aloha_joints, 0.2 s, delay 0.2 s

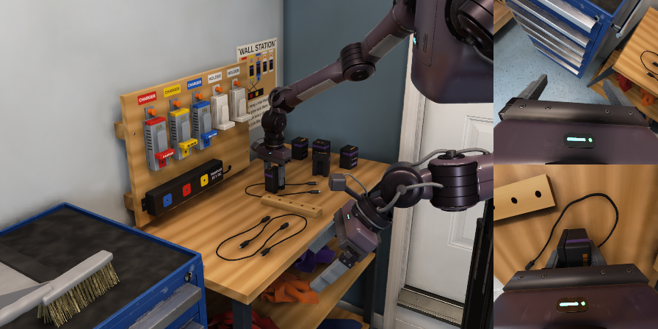R joints 31 39 -26 31 -57 -32 -7, 475 -479 37, 0 -1 -100, 81 -58 0, 45. L joints -46 1 20 133 -28 -42 19, 365 307 222, 65 -1 -76, 1 -100 1, 110. Torso joints 945. Base. Camera 406 1062 719, 10 -92 -37, -100 -9 -3
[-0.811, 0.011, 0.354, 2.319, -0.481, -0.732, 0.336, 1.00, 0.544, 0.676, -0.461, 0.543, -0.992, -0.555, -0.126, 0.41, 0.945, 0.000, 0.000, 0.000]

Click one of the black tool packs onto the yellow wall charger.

[-0.812, 0.011, 0.355, 2.319, -0.482, -0.731, 0.336, 1.00, 0.549, 0.675, -0.461, 0.542, -0.996, -0.559, -0.125, 0.32, 0.945, 0.000, 0.000, 0.000]
